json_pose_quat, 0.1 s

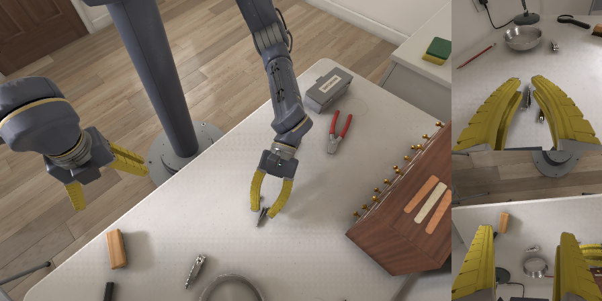R 561 -162 206, 0 0 -100, -18 98 0, 110. L 690 138 44, 65 -60 -47, -68 -73 0, 20. Camera 858 17 699, -49 13 -86, 35 93 -6
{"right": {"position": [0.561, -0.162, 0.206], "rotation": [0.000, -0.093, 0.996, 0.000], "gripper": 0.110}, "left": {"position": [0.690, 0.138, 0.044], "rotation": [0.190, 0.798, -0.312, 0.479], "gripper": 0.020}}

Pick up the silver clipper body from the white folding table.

{"left": {"position": [0.690, 0.138, 0.038], "rotation": [0.187, 0.799, -0.313, 0.479], "gripper": 0.019}}
